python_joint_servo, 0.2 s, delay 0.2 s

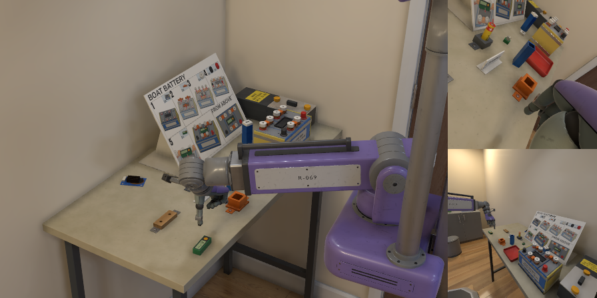R joints -20 83 14 -35 -98 111, 524 59 91, 0 -1 -100, -2 -100 1, 51, tips 15 0 122, 15 95 121, 6 36 86, -8 32 79, -18 32 70. Torso joints 697. Base. Camera -220 1504 1245, 37 -78 -50, -90 -44 0
arm.servo_j([-0.358, 1.457, 0.014, -0.613, -1.702, 1.946])
arm.gripper.move(0.051)
arm.move_thumb(0.015, 0.000, 0.122)
arm.move_index(0.015, 0.095, 0.121)
arm.move_middle(0.006, 0.036, 0.086)
arm.move_ring(-0.008, 0.032, 0.079)
arm.move_little(-0.018, 0.032, 0.070)
torso.move(0.697)
base.move(0.000, 0.000, 0.000)

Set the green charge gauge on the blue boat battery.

arm.servo_j([-0.481, 1.423, 0.034, -0.562, -1.742, 2.066])
arm.move_thumb(0.015, 0.000, 0.121)
arm.move_middle(0.006, 0.037, 0.087)
arm.move_ring(-0.008, 0.032, 0.078)
arm.move_little(-0.018, 0.032, 0.071)
